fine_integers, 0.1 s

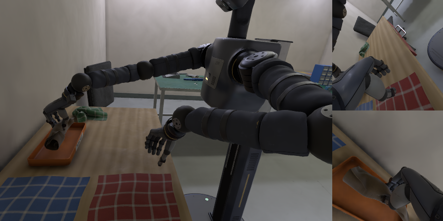R 742 -19 882, 1 -10 -99, 100 4 0, 8, tips 13 26 124, 22 50 125, 3 47 126, -12 51 120, -28 49 109. L 351 197 882, 26 0 -97, -7 100 -1, 44, tips 15 -17 124, 21 -76 125, 4 -76 125, -13 -76 122, -28 -79 109. Base. Camera 460 771 1279, -19 -91 -36, -98 17 9
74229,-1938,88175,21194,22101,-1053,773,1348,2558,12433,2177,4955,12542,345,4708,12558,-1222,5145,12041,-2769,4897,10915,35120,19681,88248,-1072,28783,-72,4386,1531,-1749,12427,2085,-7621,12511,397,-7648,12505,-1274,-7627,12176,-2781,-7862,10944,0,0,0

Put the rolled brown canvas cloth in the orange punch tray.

74182,-1923,88431,21195,22098,-1057,0,1726,5057,11690,1908,3468,11892,471,4059,12187,-1210,5072,11997,-2744,4950,10907,35058,19665,88281,-1071,28776,-70,4378,1546,-1757,12429,2082,-7627,12508,400,-7656,12504,-1272,-7633,12173,-2801,-7804,10910,-13,0,0
